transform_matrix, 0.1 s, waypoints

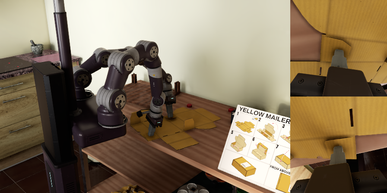R 342 -44 22, -8 24 -97, -8 -97 -24, 0. L 563 90 21, -1 -24 -97, -5 -97 24, 0. Base. Camera -476 -1386 845, 47 80 -36, 85 -52 -3
right matrix: 0.994 -0.077 -0.079 0.342 -0.056 -0.968 0.245 -0.044 -0.096 -0.239 -0.966 0.022; gripper: 0.000
left matrix: 0.999 -0.050 -0.011 0.563 -0.051 -0.970 -0.239 0.090 0.001 0.239 -0.971 0.021; gripper: 0.000
base: 0.000 0.000 0.000

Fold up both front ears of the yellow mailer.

right matrix: 0.995 -0.036 -0.092 0.347 -0.013 -0.971 0.241 -0.063 -0.098 -0.238 -0.966 0.020
left matrix: 1.000 -0.009 -0.001 0.561 -0.009 -0.971 -0.239 0.079 0.001 0.239 -0.971 0.018
